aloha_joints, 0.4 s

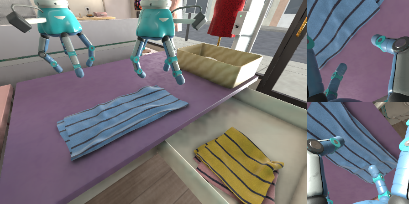R joints 74 36 -66 92 81 -93 -40, 465 -109 960, -1 1 -100, -34 94 1, 57, tips 0 -35 123, 90 0 114, 0 35 123, -94 0 110. L joints 84 26 -74 63 87 -87 -17, 551 92 962, 0 1 -100, -34 94 1, 58, tips 0 35 123, 93 0 112, 0 -36 123, -96 0 109. Torso joints 482. Base. Head -15 36. Camera 160 -23 1091, 78 -21 -59, -26 -97 0
[1.465, 0.454, -1.287, 1.108, 1.517, -1.515, -0.297, 0.46, 0.000, 0.035, 0.123, 0.093, 0.000, 0.112, 0.000, -0.036, 0.123, -0.096, 0.000, 0.109, 1.298, 0.624, -1.145, 1.612, 1.419, -1.619, -0.706, 0.45, 0.000, -0.035, 0.123, 0.090, 0.000, 0.114, 0.000, 0.035, 0.123, -0.094, 0.000, 0.110, 0.482, 0.000, 0.000, 0.000, -0.264, 0.628]

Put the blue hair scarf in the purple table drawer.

[1.465, 0.452, -1.287, 1.104, 1.516, -1.515, -0.299, 0.46, 0.000, 0.035, 0.123, 0.096, 0.000, 0.108, 0.000, -0.036, 0.123, -0.096, 0.000, 0.109, 1.298, 0.623, -1.145, 1.609, 1.419, -1.618, -0.708, 0.45, 0.000, -0.035, 0.123, 0.094, 0.000, 0.111, 0.000, 0.035, 0.123, -0.097, 0.000, 0.108, 0.482, -0.013, 0.010, -0.170, -0.265, 0.631]
